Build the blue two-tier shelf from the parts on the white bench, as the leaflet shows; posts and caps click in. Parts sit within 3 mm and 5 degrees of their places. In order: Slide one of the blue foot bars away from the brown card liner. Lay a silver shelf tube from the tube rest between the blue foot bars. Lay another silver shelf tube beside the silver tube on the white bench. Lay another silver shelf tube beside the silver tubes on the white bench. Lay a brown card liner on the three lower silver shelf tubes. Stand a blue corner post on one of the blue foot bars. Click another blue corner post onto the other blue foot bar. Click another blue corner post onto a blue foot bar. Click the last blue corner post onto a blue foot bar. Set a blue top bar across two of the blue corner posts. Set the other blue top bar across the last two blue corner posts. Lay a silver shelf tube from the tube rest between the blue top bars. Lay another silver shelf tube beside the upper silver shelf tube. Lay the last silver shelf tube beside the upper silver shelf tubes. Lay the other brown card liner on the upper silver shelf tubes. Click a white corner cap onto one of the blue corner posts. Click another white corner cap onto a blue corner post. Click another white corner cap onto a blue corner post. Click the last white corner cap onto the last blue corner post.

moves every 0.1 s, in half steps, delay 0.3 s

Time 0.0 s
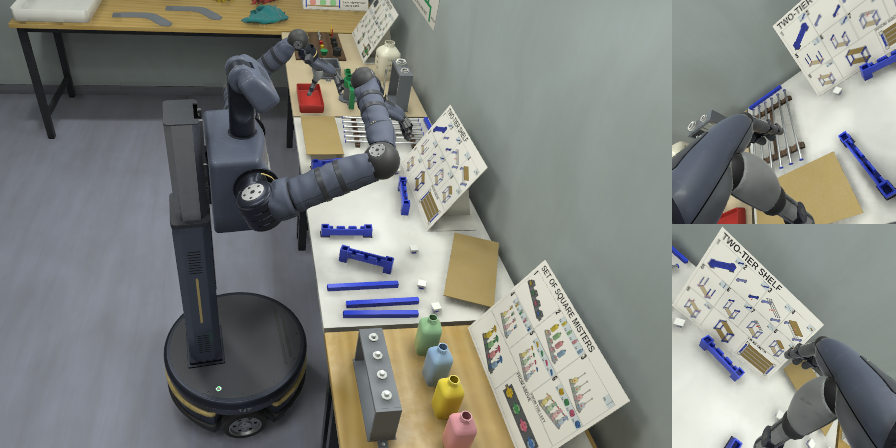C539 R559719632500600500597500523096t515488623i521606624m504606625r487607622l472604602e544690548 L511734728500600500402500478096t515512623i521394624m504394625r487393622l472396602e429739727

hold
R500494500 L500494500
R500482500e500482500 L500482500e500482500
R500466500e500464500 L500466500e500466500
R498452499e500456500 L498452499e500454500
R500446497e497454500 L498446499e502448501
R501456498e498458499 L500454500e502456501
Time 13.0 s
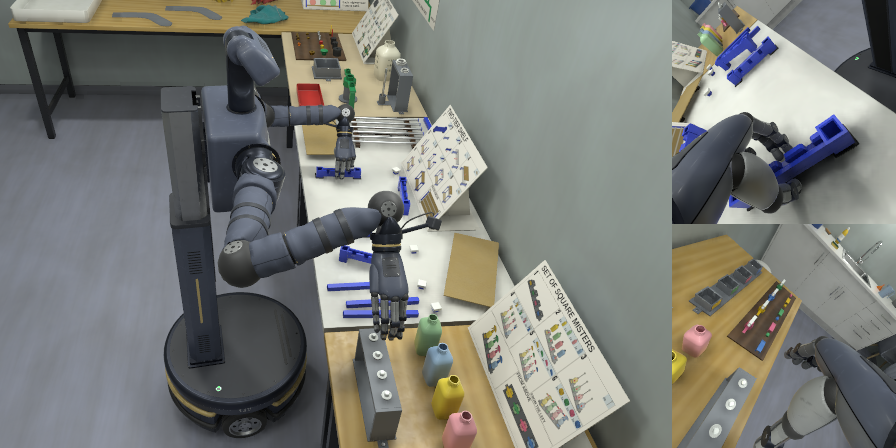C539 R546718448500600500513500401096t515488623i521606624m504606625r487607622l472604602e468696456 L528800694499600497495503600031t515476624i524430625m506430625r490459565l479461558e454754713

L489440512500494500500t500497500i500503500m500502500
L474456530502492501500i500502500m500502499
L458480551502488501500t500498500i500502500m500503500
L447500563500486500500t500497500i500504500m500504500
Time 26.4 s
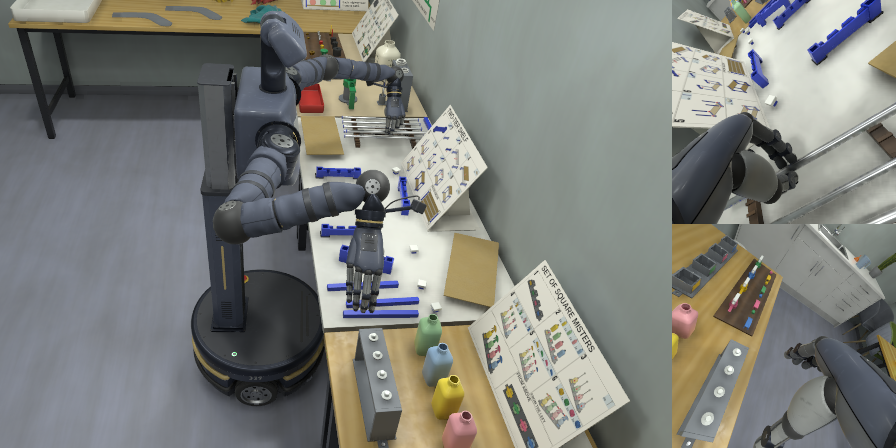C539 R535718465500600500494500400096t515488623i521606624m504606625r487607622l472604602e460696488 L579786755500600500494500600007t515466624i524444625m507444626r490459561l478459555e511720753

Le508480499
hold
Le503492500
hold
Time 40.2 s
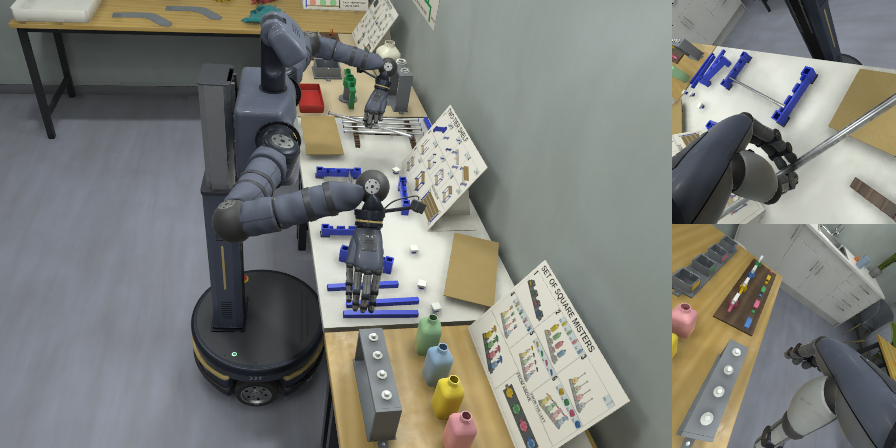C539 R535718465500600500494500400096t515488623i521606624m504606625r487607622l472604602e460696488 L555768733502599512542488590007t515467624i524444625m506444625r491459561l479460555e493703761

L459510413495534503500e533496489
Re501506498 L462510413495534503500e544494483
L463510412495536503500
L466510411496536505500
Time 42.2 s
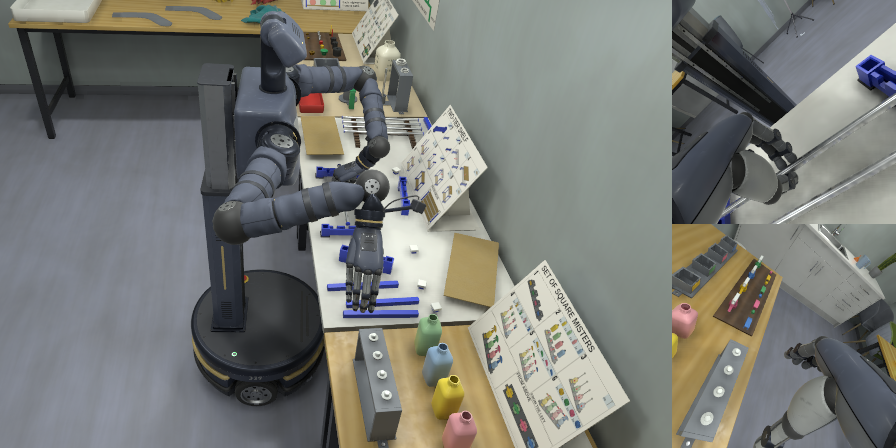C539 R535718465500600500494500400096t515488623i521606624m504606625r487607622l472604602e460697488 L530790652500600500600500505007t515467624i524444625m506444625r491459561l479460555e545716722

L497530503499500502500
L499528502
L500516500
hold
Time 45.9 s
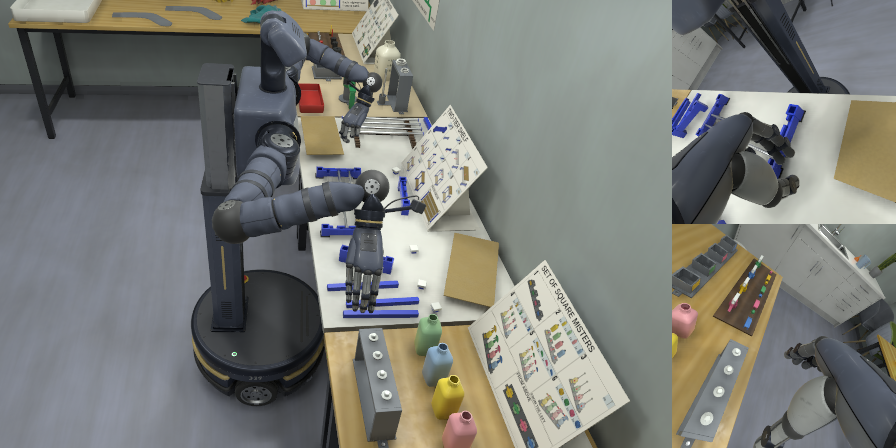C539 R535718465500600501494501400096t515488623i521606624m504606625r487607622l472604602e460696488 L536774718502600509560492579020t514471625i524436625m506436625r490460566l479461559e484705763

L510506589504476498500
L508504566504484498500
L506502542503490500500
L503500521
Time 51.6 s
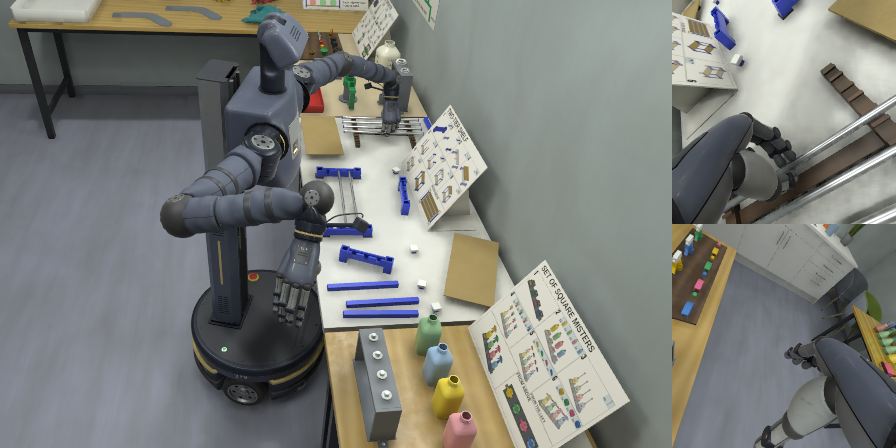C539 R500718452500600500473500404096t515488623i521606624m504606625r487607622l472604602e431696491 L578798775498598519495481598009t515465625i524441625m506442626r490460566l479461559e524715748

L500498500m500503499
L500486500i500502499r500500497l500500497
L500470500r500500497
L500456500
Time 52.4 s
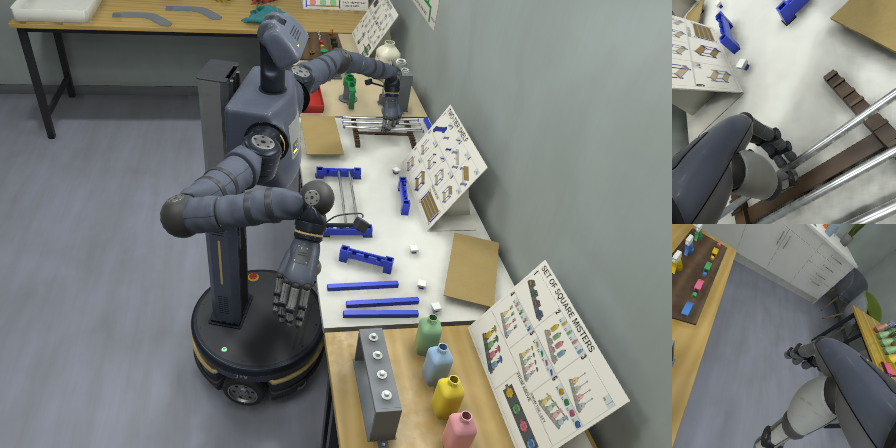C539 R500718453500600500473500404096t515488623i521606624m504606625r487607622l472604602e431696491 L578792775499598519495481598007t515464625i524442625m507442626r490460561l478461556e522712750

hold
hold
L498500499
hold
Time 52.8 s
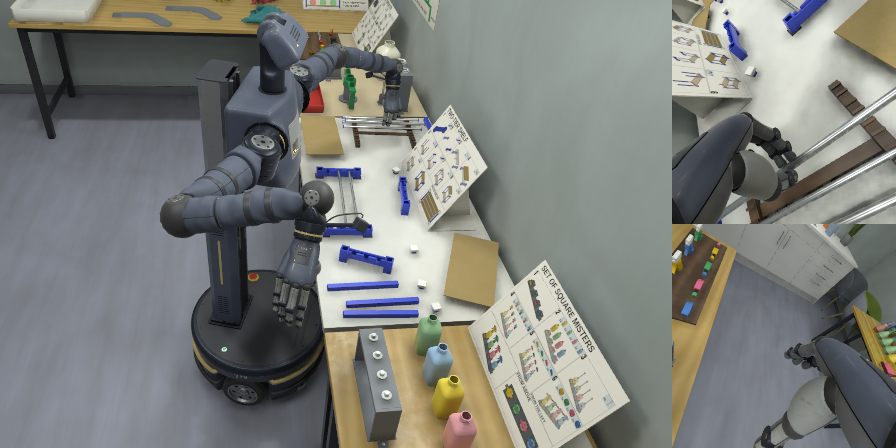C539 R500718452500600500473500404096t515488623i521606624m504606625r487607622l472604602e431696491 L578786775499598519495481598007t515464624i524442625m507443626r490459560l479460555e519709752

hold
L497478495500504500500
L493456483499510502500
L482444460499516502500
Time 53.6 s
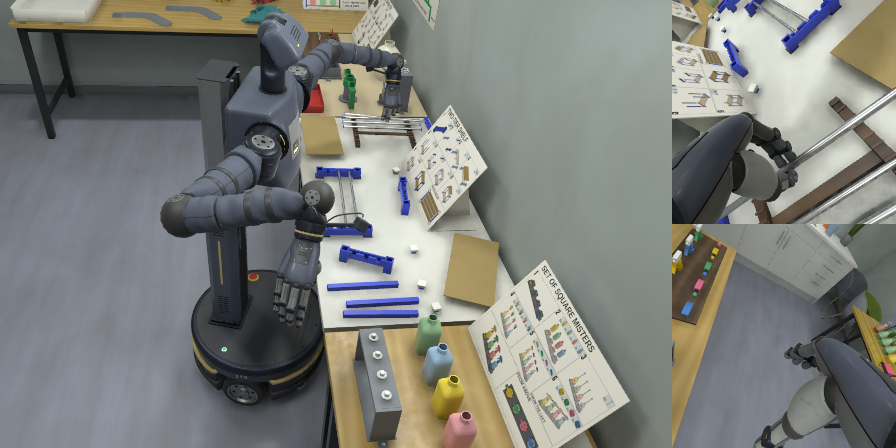C539 R500718453500600500473500404096t515488623i521606624m504606625r487607622l472604602e431696491 L575776768500598518504482598007t515464624i524442625m507443626r490459560l479460555e513706754

L453486402495532503500
L453490402495534503500
L454494401493536505500
L454498401493538505500
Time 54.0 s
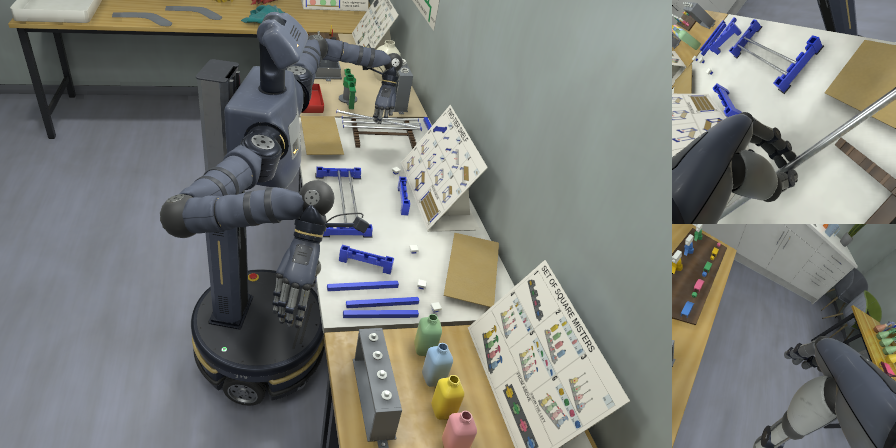C539 R500718453500600500473500404096t515488623i521606624m504606625r487607622l472604602e431696491 L566770748502599516526484595007t515464624i524442625m507443626r490459560l479460555e500705758

L454500404493538505500
L456502405495536503500
L456502405495536503500
L456504405493538505500
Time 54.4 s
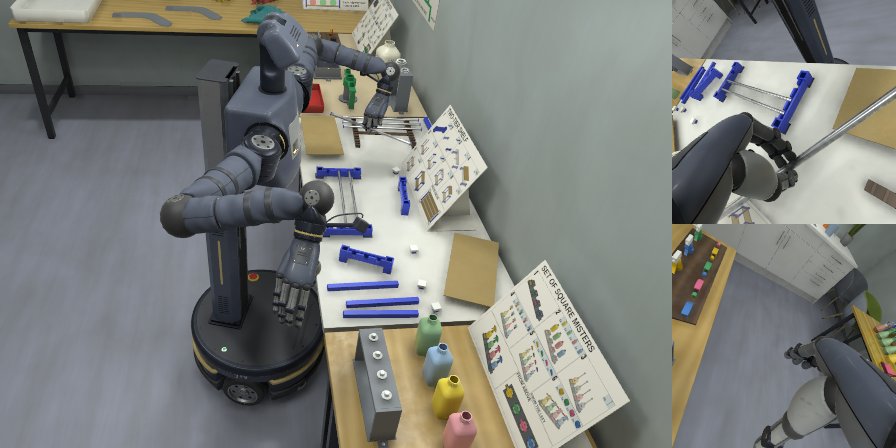C539 R500718452500600500473500404096t515488623i521606624m504606625r487607622l472604602e431696491 L556768727504599512552487584007t515464624i524442625m507443626r490459560l479460555e496704758

L456506405495538506500
L456508405496536505500
L456508405495536503500
Re502500501 L456510405493536505500e571502477
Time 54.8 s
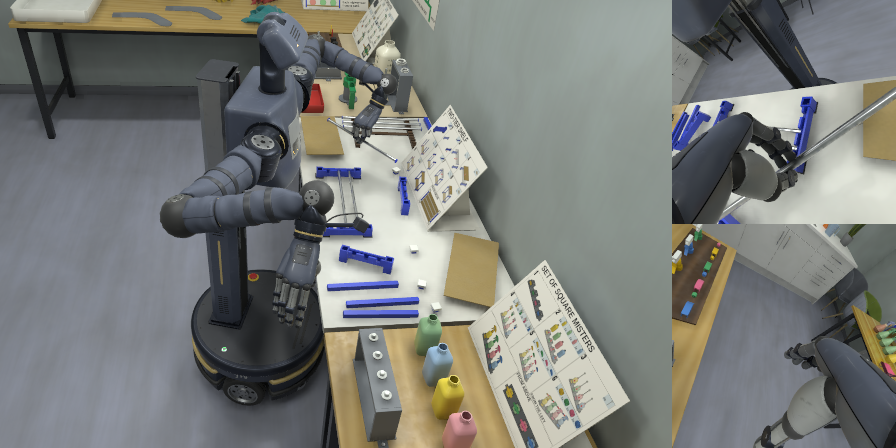C539 R500718453500600500473500404096t515488623i521606624m504606625r487607622l472604602e431696491 L547769708505600508571491569007t515464624i524442625m507443626r490459560l479460555e500704758

L454514404493536505500e585500471
L456518405495534503500e592504459
L456522405495532503500t499495499i500502500m500504498e599512446
L456528405495530503500e602520433
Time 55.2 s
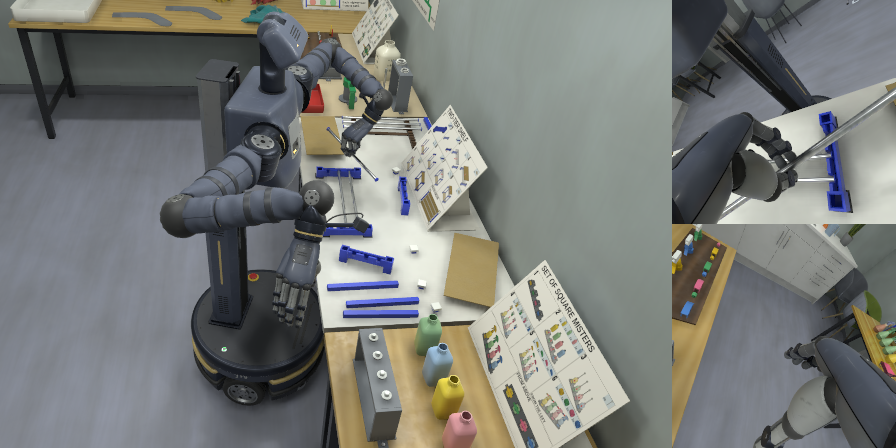C539 R500718453500600500473500404096t515488623i521606624m504606625r487607622l472604602e431696491 L536771684504600503590495544007t515464624i524442625m507443626r490459560l479460555e513706754

L459536411493530502500e598528419
L464550423494526500500e584534417
L470562437496522502500
L482556460496516502500
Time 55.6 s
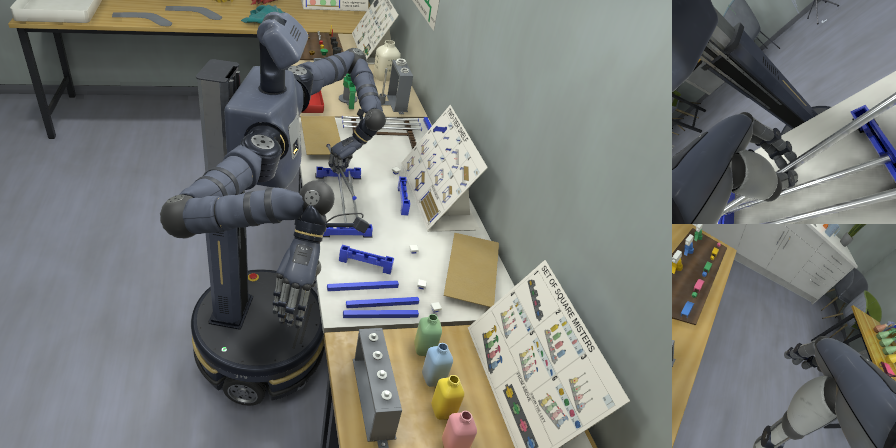C539 R500718453500600500473500404096t515488623i521606624m504606625r487607622l472604602e432696491 L527776666502600500597498523007t515465625i524442626m507443625r490459560l479460555e535708742

L492542485497510500500
L497522497
L500508500
hold
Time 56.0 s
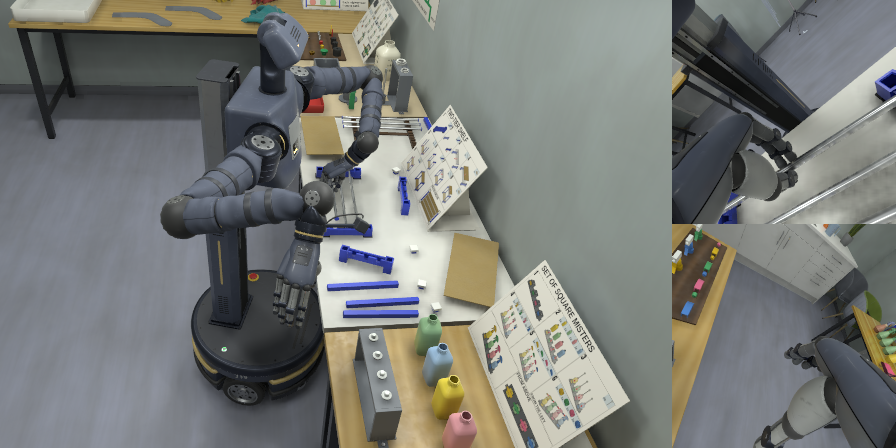C539 R500719452500600500473500404096t515488623i521606624m504606625r487607622l472604602e432696490 L521789652501600497600499505007t515465625i524442626m507443625r490459560l479460555e550716726

hold
L500500500502500501500
L498502499506498502500
L498502499509498502500
L500504500
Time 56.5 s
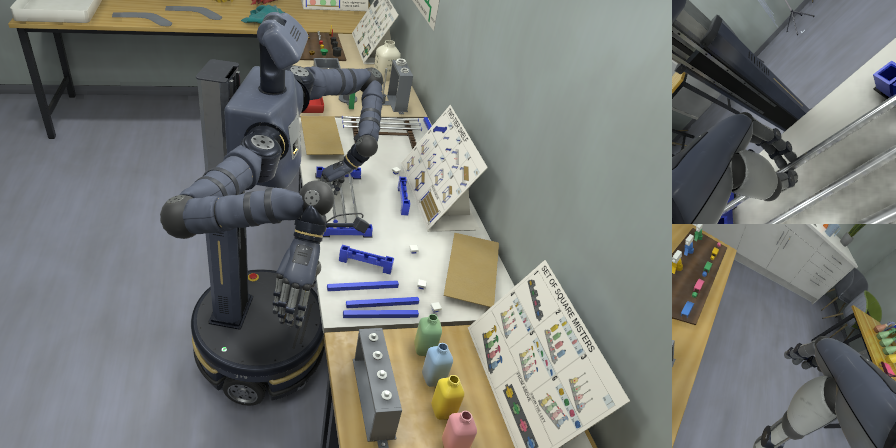C539 R500719452500600500473500404096t515488623i521606624m504606625r487607622l472604602e432696490 L521791651501600497600499504007t515465625i524442626m507443625r490459560l479460555e551718724

L500512500503500500500t501494498m499503499
L500522500
L500526500
L500524500
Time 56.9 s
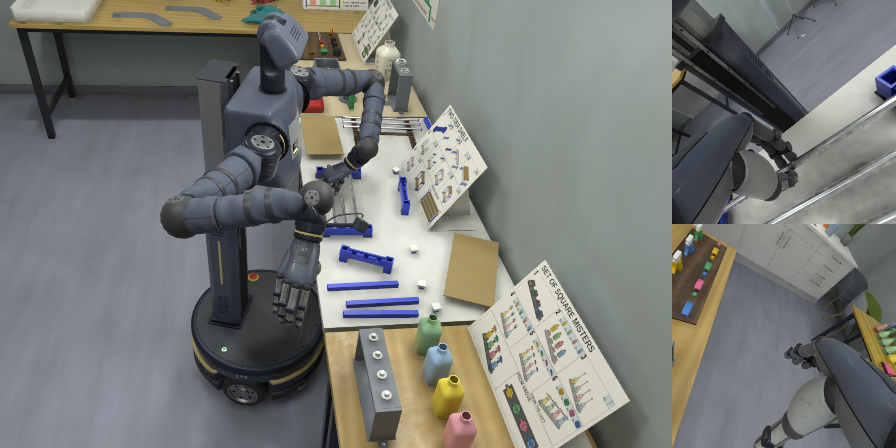C539 R500719452500600500473500404096t515488623i521606624m504606625r487607622l472604602e432696490 L521791651500600501600500505007t515465625i524442626m507443625r490459560l479460555e552719722

L500514500
hold
hold
Lt500497499m500502499
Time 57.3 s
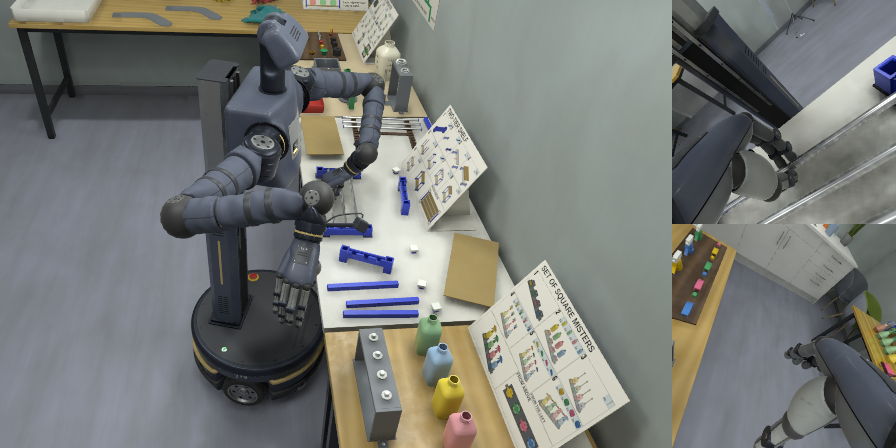C539 R500718452500600500473500404096t515488623i521606624m504606625r487607622l472604602e432696490 L520796651500600502600500505007t515464625i524442626m506443626r490459560l479460555e552722721

Lt500499500i500499500m500501500
Lt500501500i500498500m500498500
Lt500503500i500497500m500497500
Lt500504500i500496500m500496500
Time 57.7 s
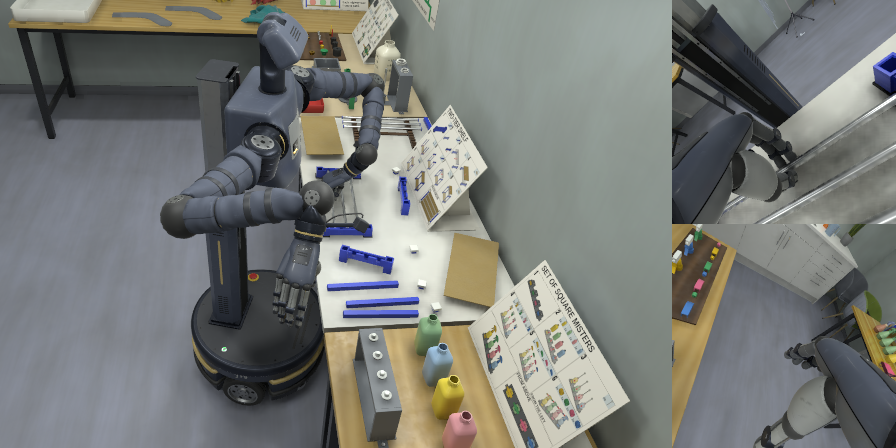C539 R500718452500600500473500404096t515488623i521606624m504606625r487607622l472604602e432696490 L520797651500600501600500505007t515465625i524442626m506443626r490459560l479460555e552722721

Lt500505500i500495500m500495500r500500501l500500501
Lt500503500i500497500r500501503l500501502
Lr500501504l500501503
Lr500501503
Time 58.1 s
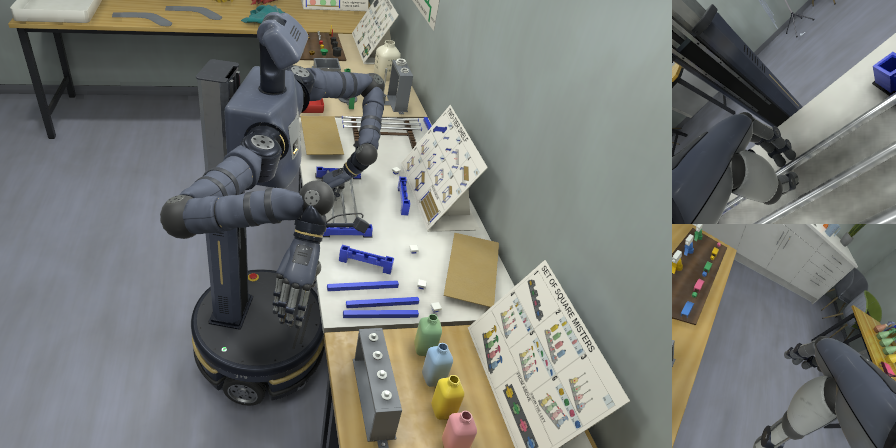C539 R500718452500600500473500404096t515488623i521606624m504606625r487607622l472604602e432696490 L521797651500600501600500505014t515468625i524438626m506439626r490459560l479460555e552722721

Lr500500502l500500502
L500488500r500500502
L500466500
L505440497499492502500l501500501e498466514
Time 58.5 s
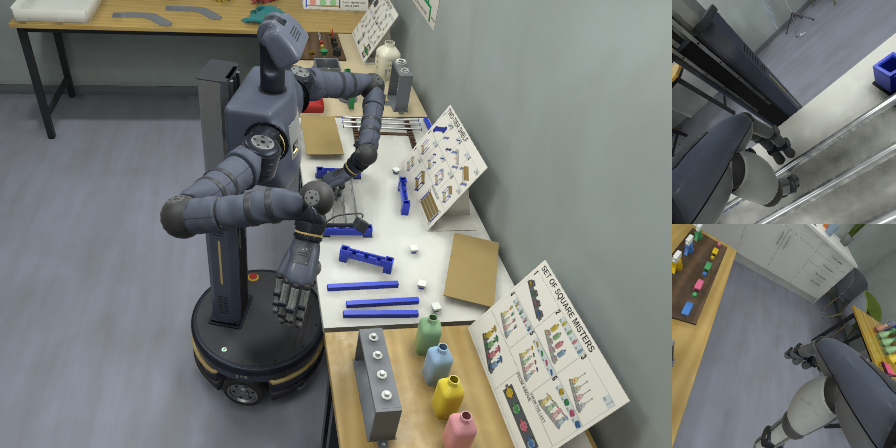C539 R500718452500600500473500404096t515488623i521606624m504606625r487607622l472604602e432696490 L520797651500600501600500505019t515470625i524436626m506436626r490460564l478461558e552722721

L514416491499480504500e493456523
L526404483498470506500e488454526
L534406477496466505500e486456528
L541412472495464503500e487464521
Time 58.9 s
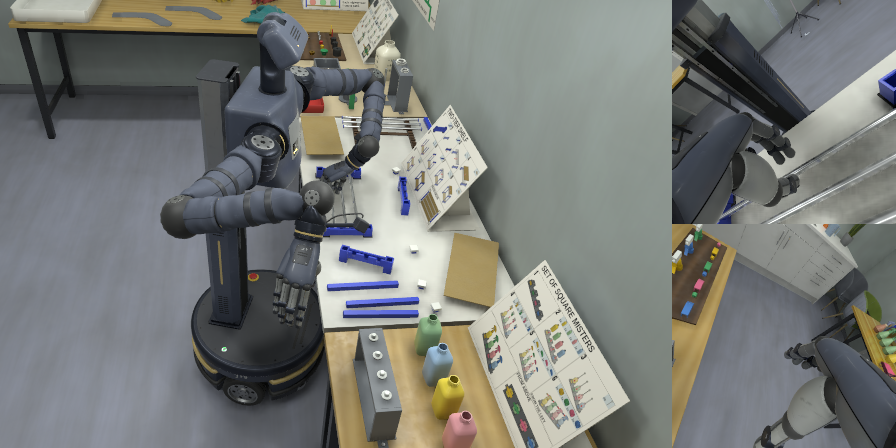C539 R500719452500600500473500404096t515488623i521606624m504606625r487607622l472604602e432696490 L521787651499600501600501510019t515470625i524436626m506436626r490460566l479461560e552718723

L545418467495462503500e491464513
L545426467496462502500e494468510
L545432467494462500500
L546438466494462500500
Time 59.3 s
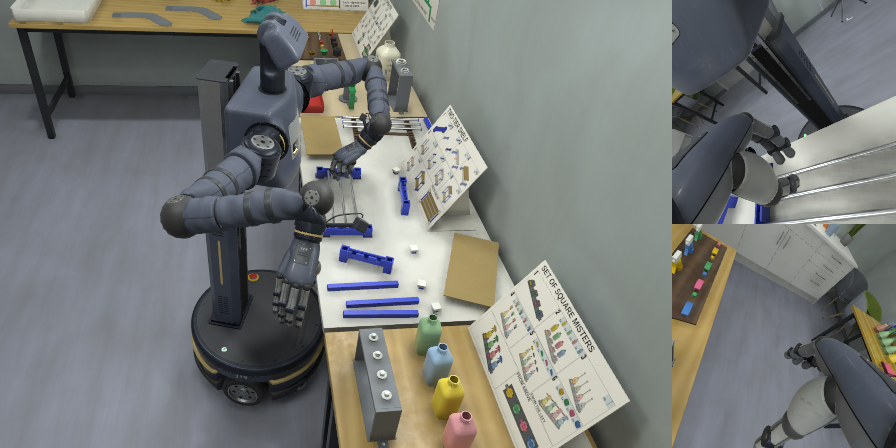C539 R500718453500600500473500404096t515488623i521606624m504606625r487607622l472604602e432696491 L529767645496600497594504535019t515470625i524436626m506436626r490460566l479461560e549709728

L545442465494464500500
L546446463493464499500
L547450464491462498500
L546456463491462498500t500501500i499499500m500499500e500478497
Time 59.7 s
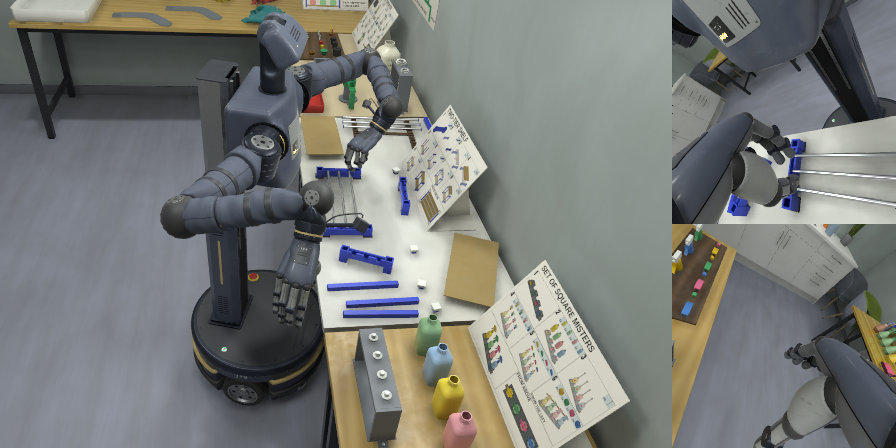C539 R500718452500600500473500404096t515488623i521606624m504606625r487607622l472604602e432696490 L538754639497600493582506557019t515470625i524436626m506436626r490460566l479461560e548702730

L546460463493464496500e502474494
L547462462491464495500e502476494
L548466460491464495500
L550470461491464495500
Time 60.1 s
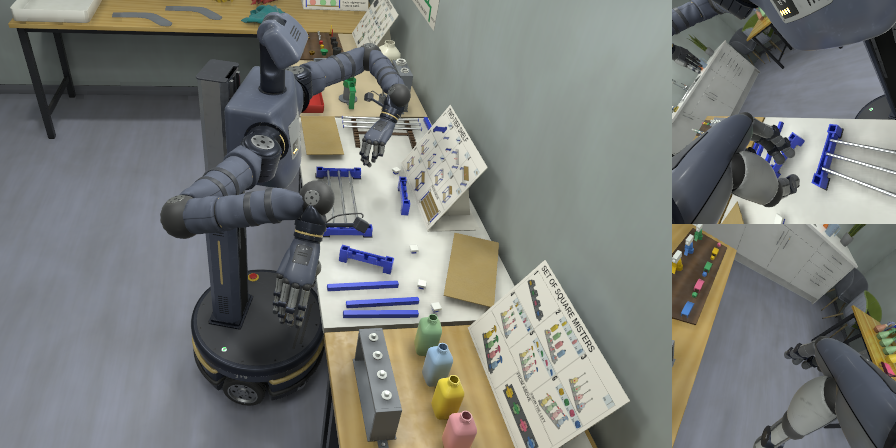C539 R500718453500600500473500404096t515488623i521606624m504606625r487607622l472604602e432696490 L550742629502599487560510579020t515471625i524436626m506436626r490460566l479461560e548698730

L548474460490464494500
L548478460488464492500
L550480459488464492500
L548486457488466492500e510472477
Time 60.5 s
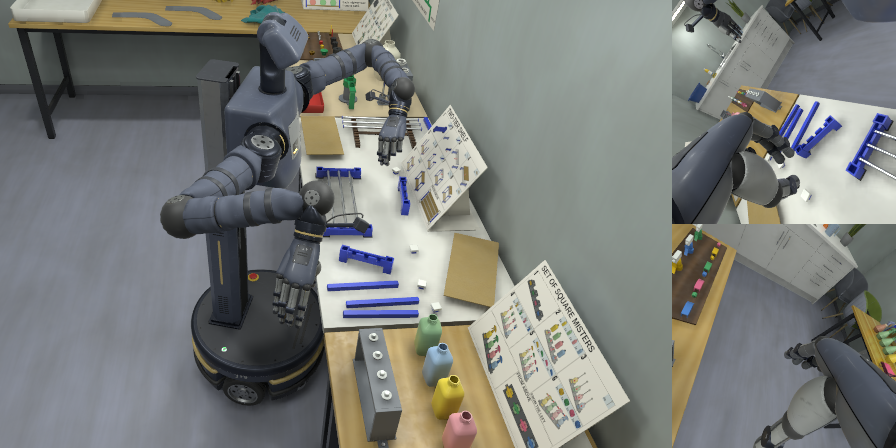C539 R500718452500600500473500404096t515488623i521606624m504606625r487607622l472604602e432696490 L561734620510598482536513592021t515471625i523435626m506435626r490460566l479461560e549693727

L550492456488466492500e511466472
L551498457488464492500t500501500i500499500m500499500
L551504457487464494500
L548510457485466492500
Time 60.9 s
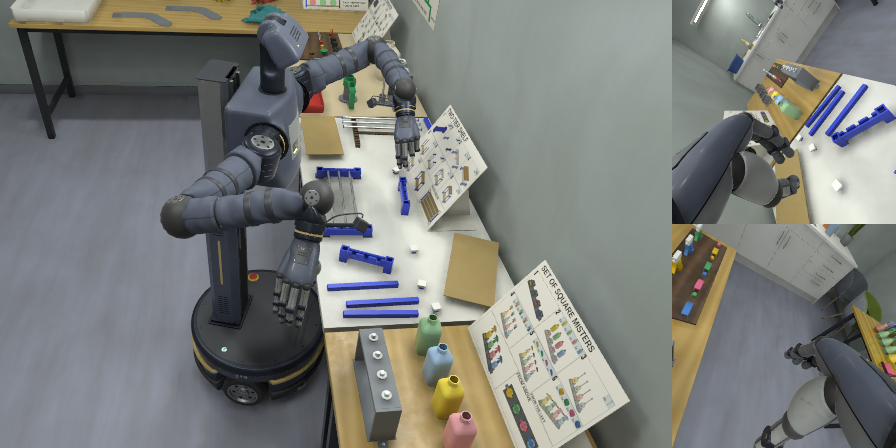C539 R500718453500600500473500404096t515488623i521606624m504606625r487607622l472604602e432696490 L572731611520595478512520597021t515471625i523435626m506435626r490460566l479461560e551689723

L548516457487466491500
L548522457487466491500
L548528457485466492500
L544534459483466493500
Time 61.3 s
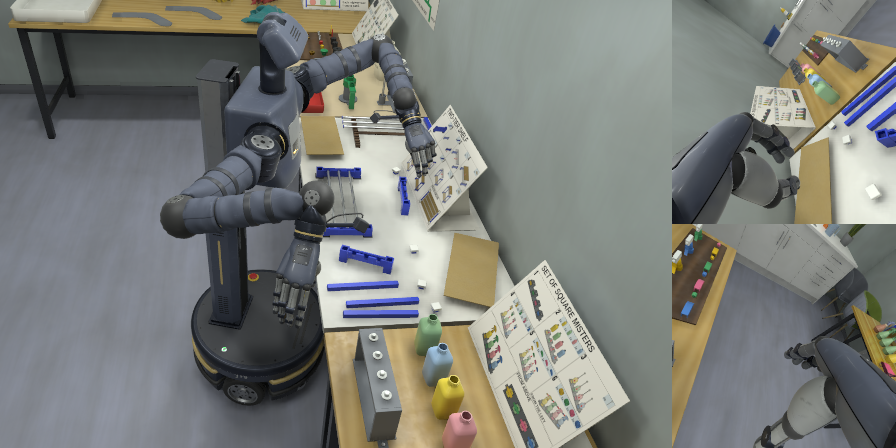C539 R500718452500600500473500404096t515488623i521606624m504606625r487607622l472604602e432696490 L584732601531592476487530595023t515472625i523434626m506434626r490460566l479461560e555684716

L543540460483466493500
L541546462484466491500
L539554465484466491500
L535560467483466493500
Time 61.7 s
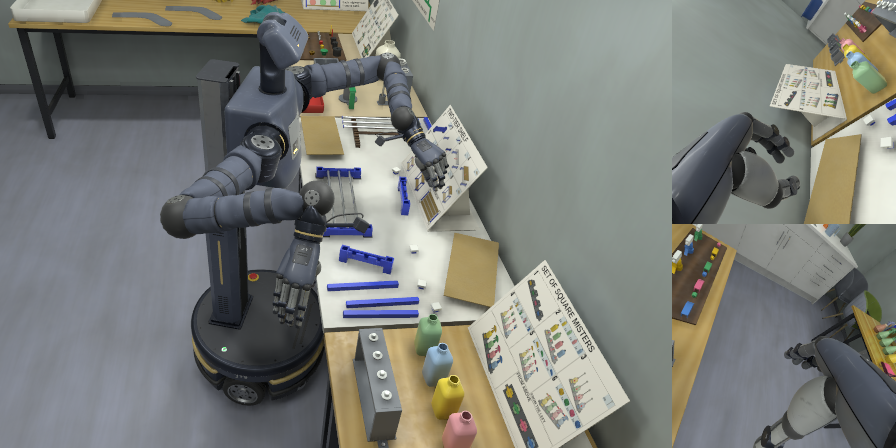C539 R500718452500600500473500404096t515488623i521606624m504606625r487607622l472604602e432696490 L594738592541587474466541584023t515472625i523434626m506434626r490460566l479461560e562696706

L532564470481466491500e498592448
L529572473481468491500e491588447
L525576477481468494500e484590446
L521582479481468494500e475590446
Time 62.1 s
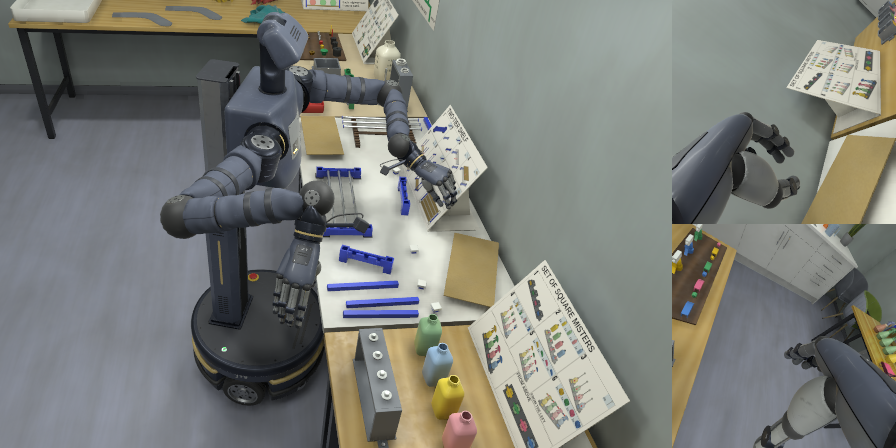C539 R500718452500600500473500404096t515488623i521606624m504606625r487607622l472604602e432696490 L603749584552582475449553568023t515472625i523434626m506434626r490460566l479461560e565715695

L517588480481468494500e469586444
L513592485480470496500e464580447
L508596491480472496500e459576450
L504586495483476495500e462562456
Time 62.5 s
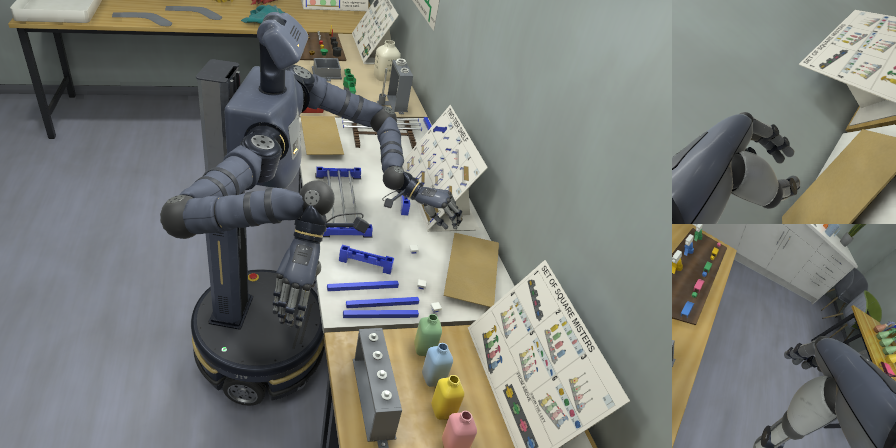C539 R500718452500600500473500404096t515488623i521606624m504606625r487607622l472604602e432696490 L609766578561576477438564545023t515472625i523434626m506434626r490460566l479461560e562734683

L501564496487484497500e469542465
L501536498494490498500e482522478
L502514501
hold
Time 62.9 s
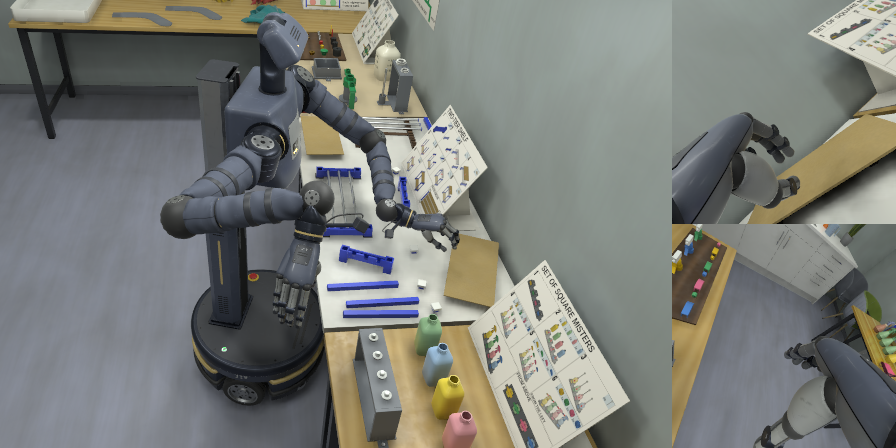C539 R500719452500600500473500404096t515488623i521606624m504606625r487607622l472604602e432696490 L611783577567572479433570525023t515472625i523434626m506434626r490460566l479461560e554750672

hold
L499518502499500502500
L500536503
L503544500
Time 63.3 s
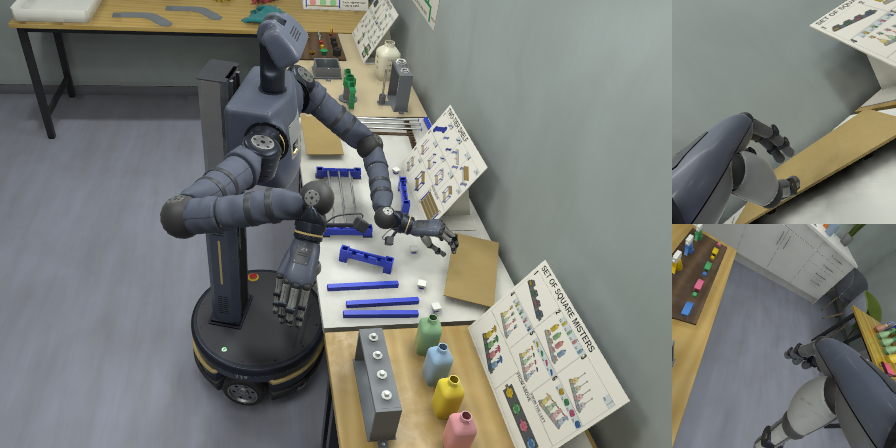C539 R500718452500600500473500404096t515488623i521606624m504606625r487607622l472604602e432696490 L611788576568570480433571520023t515472625i523434626m506434626r490460566l479461560e551753669

L507540498
L517526496
L527510494
L529502494e507488483
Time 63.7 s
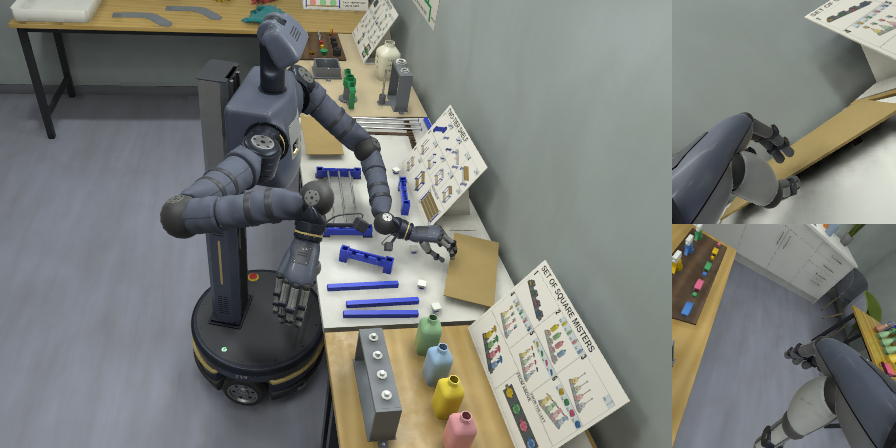C539 R500718452500600500473500404096t515488623i521606624m504606625r487607622l472604602e432696490 L612795576568571480432571520023t515472625i523434626m506434626r490460566l479461560e549756668

L525500493
hold
L503500500
L500500500
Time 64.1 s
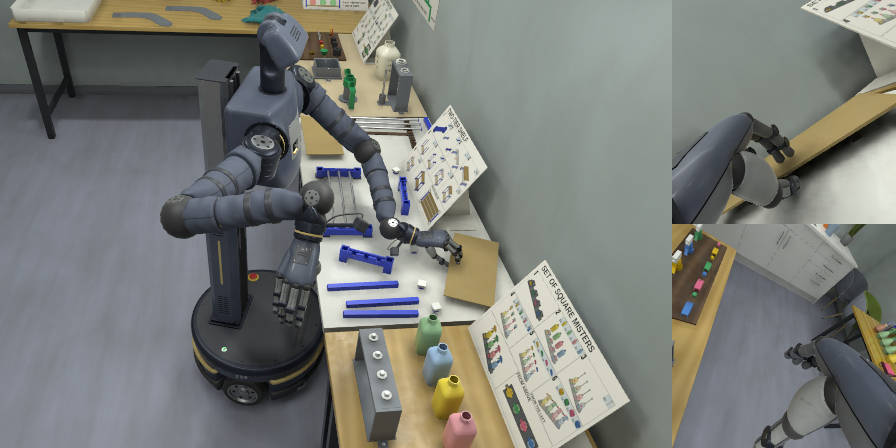C539 R500718452500600500473500404096t515488623i521606624m504606625r487607622l472604602e432696490 L617798575568571480432571520023t515472625i523434626m506434626r490460566l479461560e549755664

Lt500495500i500505500m500505500
Lt500494500i500506500m500506500
Lt500494500i500507500m500506500
Lt500494499i500507499m500506499
Lt500499499m500501499
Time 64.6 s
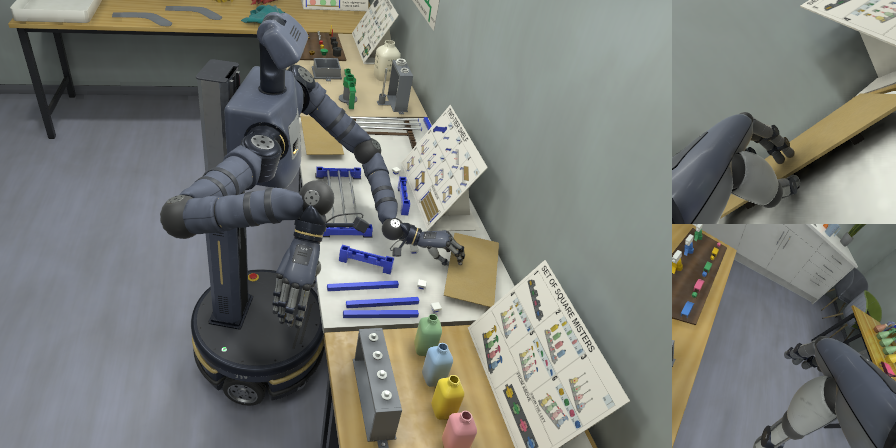C539 R500718452500600500473500404096t515488623i521606624m504606625r487607622l472604602e432696490 L619798575568571480432571520018t515470625i523437626m506437626r490460566l479461560e549755663

Lt501491497m500505497r500500499l500500499
Lt502483494i499506497m500508496r500500497l500500497
Lt502478492i498509496m499510496
L500500500t502479493r500500497l501500497
L500496500498500496500m499511496r500500497l501499498
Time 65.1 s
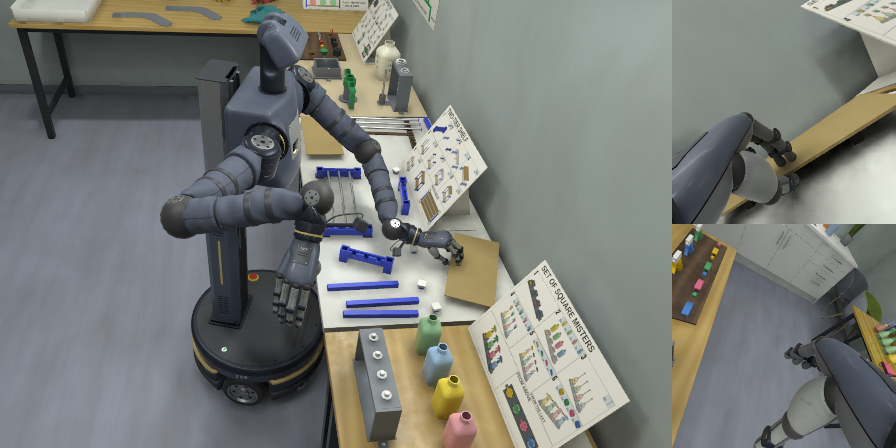C539 R500718452500600500473500404096t515488623i521606624m504606625r487607622l472604602e432696490 L619798575568570480432571520012t515468624i524442626m506440625r490460566l479461560e549755663

L502490501496500489500t502482494m500511495l501499498
L502486501495500485500i499510496m500512494r500500497l500500498
L502482501495500482500
L503478500493500478500t501488495i498510496r500499497l500500498
